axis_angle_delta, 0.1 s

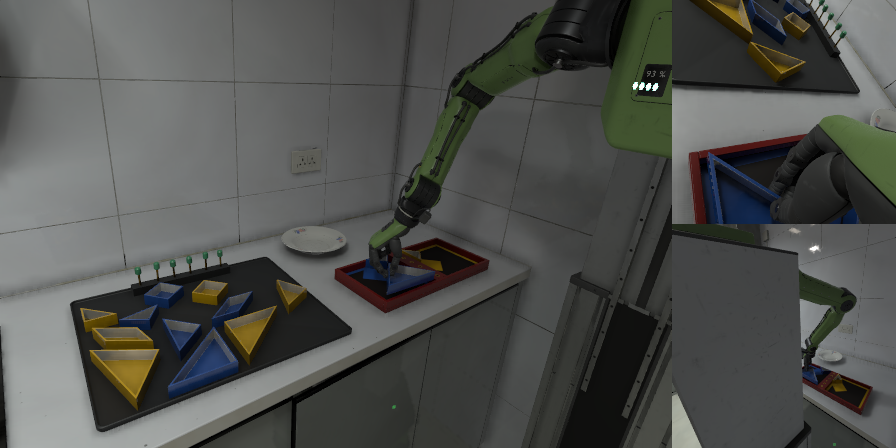R 148 -466 61, -14 15 -98, 75 -63 -21, 0, tips 14 39 124, 23 53 125, 6 53 125, -10 43 55. Base. Camera 791 243 550, -52 -77 -36, -84 54 6

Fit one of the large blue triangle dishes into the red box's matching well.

position: -0.1 0.2 -1.2; rotation: -0.89 -0.46 -0.01 1.0; thumb: 0.0 1.6 -0.6; index: -0.1 -0.5 -0.2; middle: -0.1 -0.7 -0.4; ring: 0.0 0.0 0.0
base: 0.0 0.0 0.0
